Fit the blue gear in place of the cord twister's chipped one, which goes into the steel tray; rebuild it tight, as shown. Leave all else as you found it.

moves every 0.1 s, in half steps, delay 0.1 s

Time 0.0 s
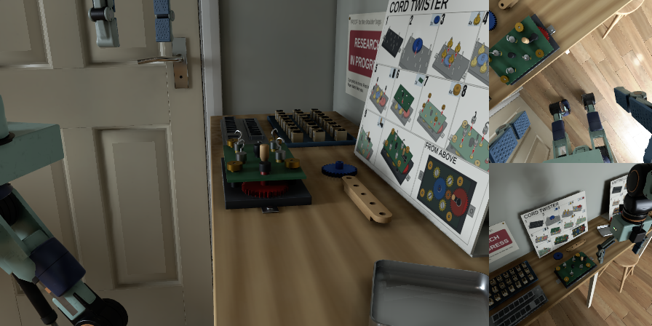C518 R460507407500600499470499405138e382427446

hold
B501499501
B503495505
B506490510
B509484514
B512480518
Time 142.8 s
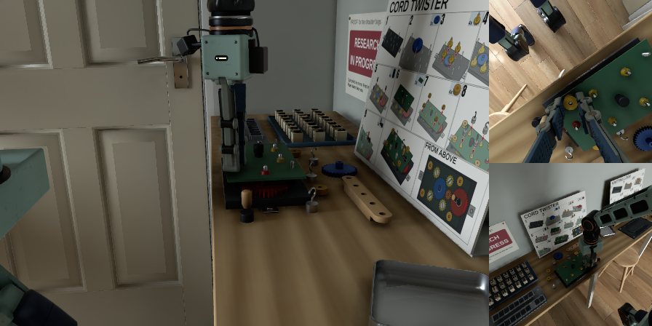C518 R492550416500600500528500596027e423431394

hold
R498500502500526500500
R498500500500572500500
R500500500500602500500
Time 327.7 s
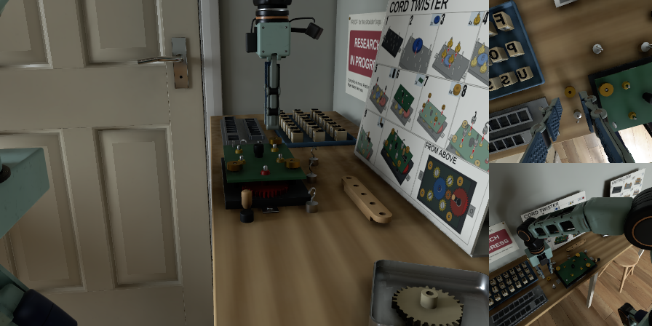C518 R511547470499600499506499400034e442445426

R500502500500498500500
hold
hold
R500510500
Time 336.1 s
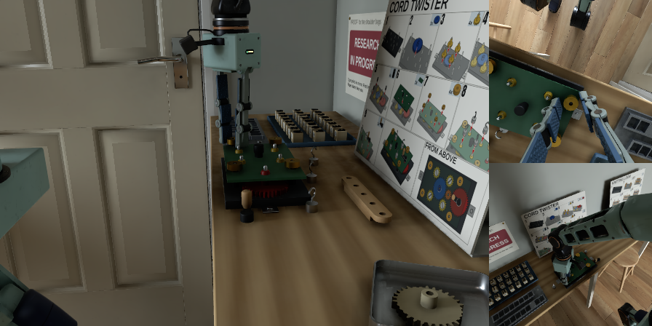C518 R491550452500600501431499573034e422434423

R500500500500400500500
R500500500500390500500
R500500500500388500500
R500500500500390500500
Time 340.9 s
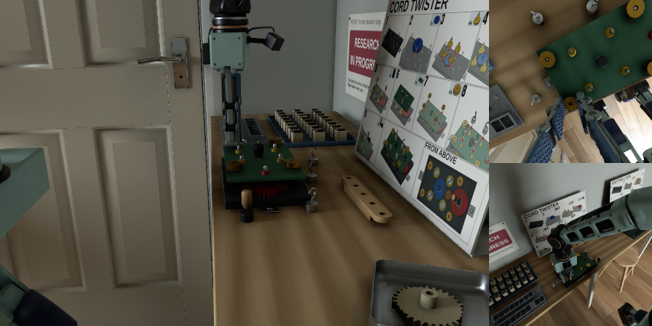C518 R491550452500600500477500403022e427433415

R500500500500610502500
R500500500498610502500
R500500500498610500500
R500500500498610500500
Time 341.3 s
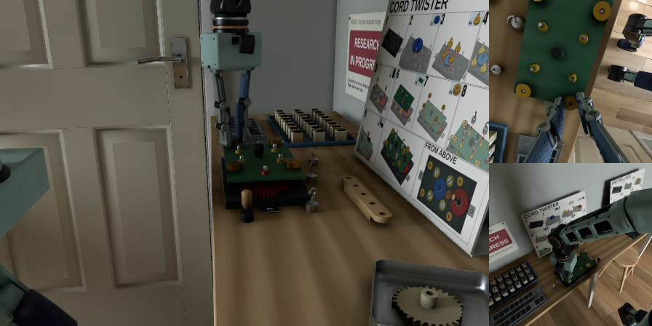C518 R491550452500600500412500452022e425434418

R500500500500610502500
R500500500500610502500
R500500502498610502500
R500500502498612502500
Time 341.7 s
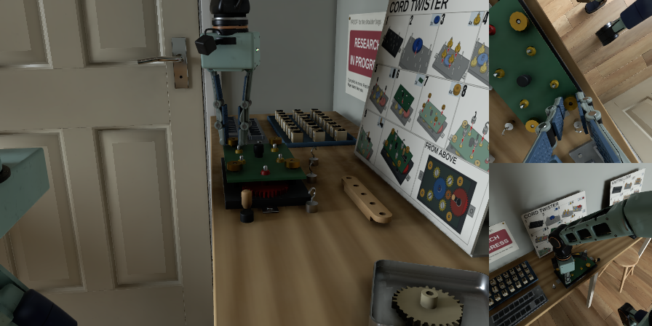C518 R491550452500600501406500534022e423434421

R500500500500584500500
R502500500500540500500
hold
hold
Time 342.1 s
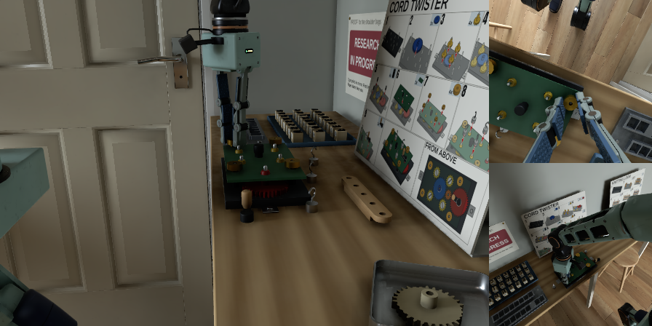C518 R491550452500600500434500575022e422434424

R502500500500500500511
hold
R500500500
hold
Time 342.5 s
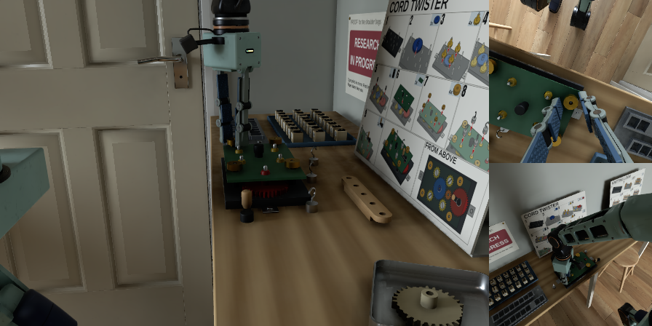C518 R491550452500600500434500575033e422434424

R500500500500490500500
R500500500500452500500
R500500500500412498500
R500500500502392498500
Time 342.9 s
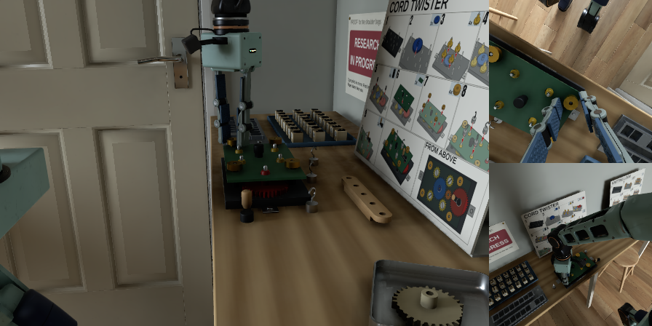C518 R491550452500600500418500557033e422434423

R498500500502388500500
R498500500500390500500
R500500500500390500500
R500500500500388500500
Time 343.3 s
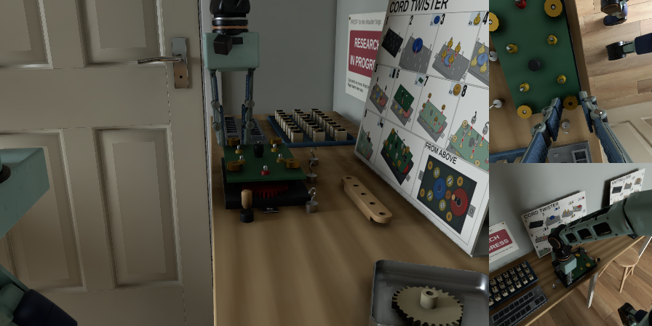C518 R491550452500600500403500476033e424434420

R500500500500390500500
R500498500500390500500
R500498500502390500500
R500500500502388500500
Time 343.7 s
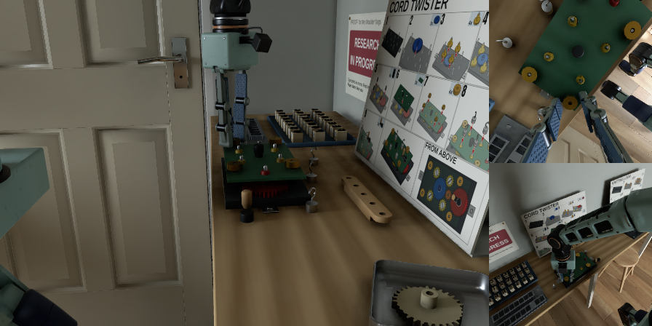C518 R491550452500600500464500407033e426433416

R500500500500390500500
R500502500500390500500
R500500500500390500500
R500500500500390500500
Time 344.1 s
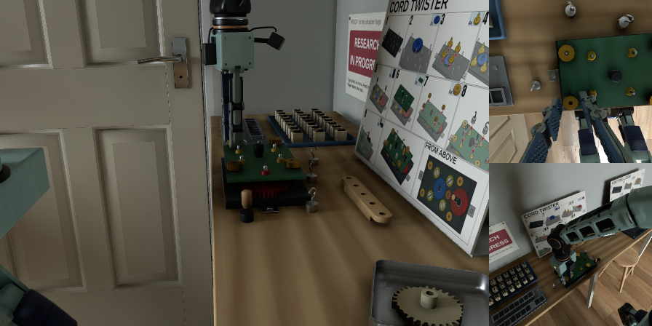C518 R491550452500600499536500407033e428434413

R500500500502390500500
R500500500502388500500
R500500500500390500500
R500502500500388500500
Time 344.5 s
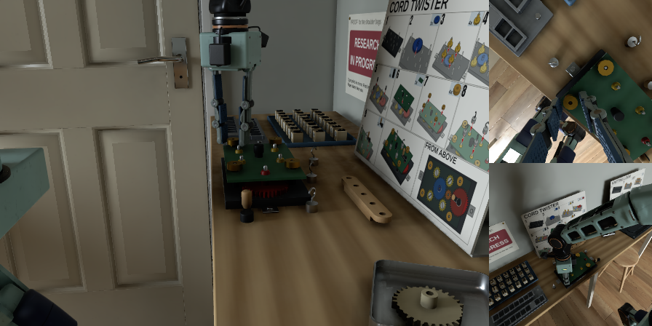C518 R491550452500600500594500465033e429434410

R500502500502388500500
R500500500502388500500
R500498500500388498500
R500500500500388498500
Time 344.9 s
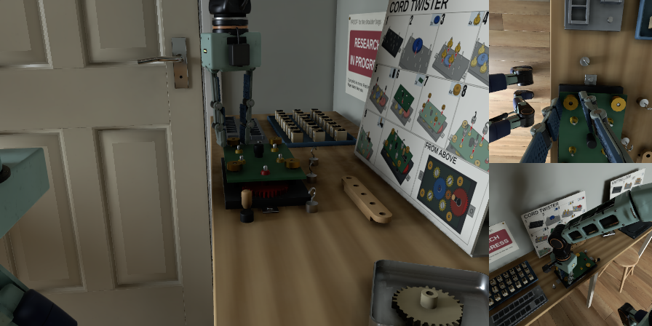C518 R491550452500600500589500546033e432434406

R498500500502388500500
R500500500502390500500
R500500500500396500480
R500500500500436500500
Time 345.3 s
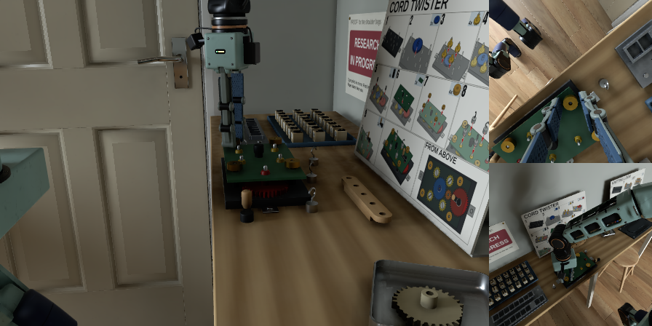C518 R491550452501600500524499597033e434435402

R500500500500478500500
hold
hold
hold
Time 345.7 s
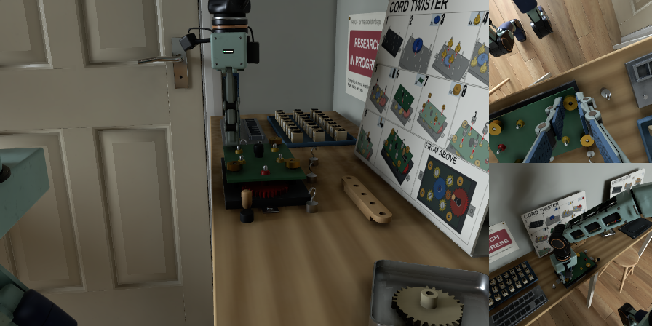C518 R491550452500600500505500600022e435436400

R500500500500508500500
R500500500500548500500
R500500500500590500500
R500500500500608500500
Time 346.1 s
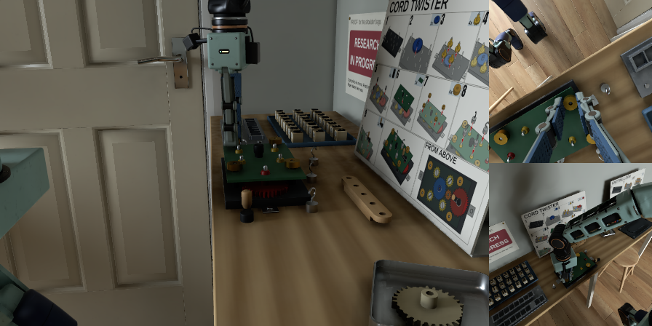C518 R491550452500600500530500595022e435436401

R500500500500610500500
R500500500498612502500
R500500500498610502500
R500500498500612500500
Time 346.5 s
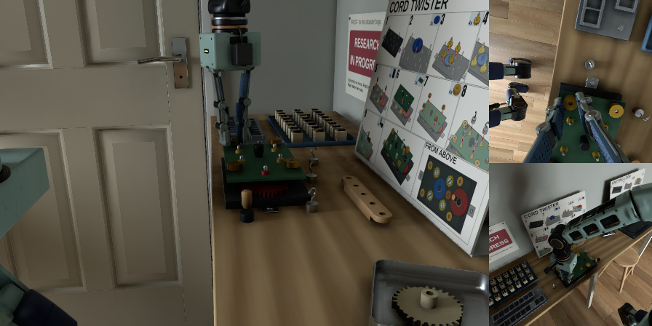C518 R491550452500600500591500541022e432434406

R500500498500612500500
R500500498498610502500
R500500500498610502500
R500500498498612502500
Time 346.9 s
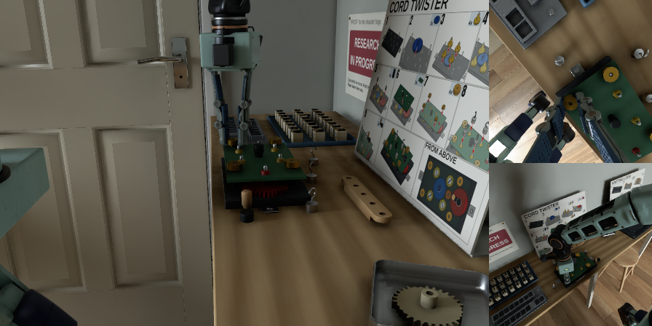C518 R491550452500600500591500460022e430434409

R500500498500612500500
R500500498500612500500
R500500500500612502500
R500500500500612502500
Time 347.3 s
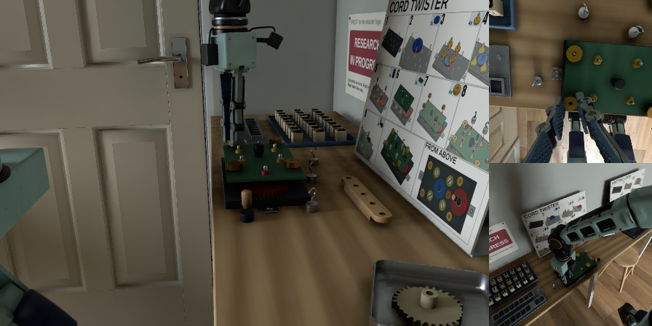C518 R491550452500600500530500405022e428434413

R498500500500610502500
R498500500498610500500
R500500500498610502500
R500500500500610502500
